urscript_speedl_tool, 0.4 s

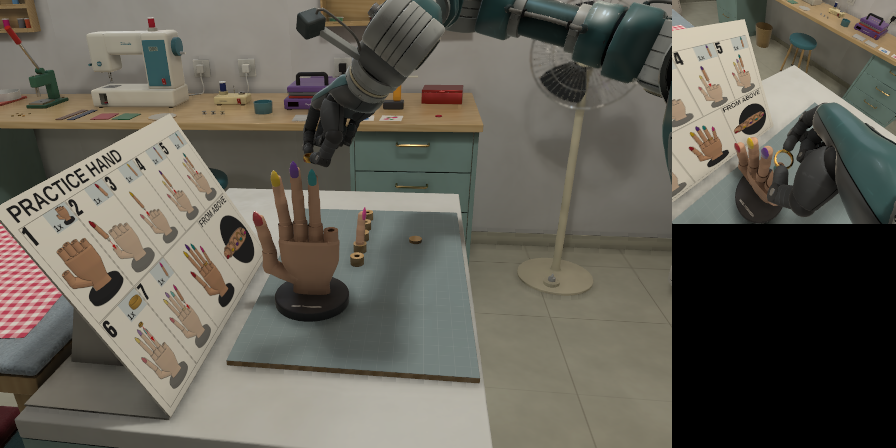R -44 234 722, -38 92 -11, -28 -1 96, 10, tips 17 28 106, 18 62 107, 7 44 67, -10 41 60, -22 40 54. Base. Camera 1290, -1 42 91, 100 3 0

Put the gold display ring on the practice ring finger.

speedl(in_tool([-0.018, 0.002, 0.037, 0.08, 0.00, 0.01]), a=5)
rq_move(234)
set_thumb([0.000, 0.000, 0.000])
set_index([0.000, 0.000, 0.000])
set_middle([0.000, 0.000, 0.000])
set_ring([0.000, 0.000, 0.000])
set_little([0.000, 0.000, 0.000])
set_base([0.000, 0.000, 0.000])
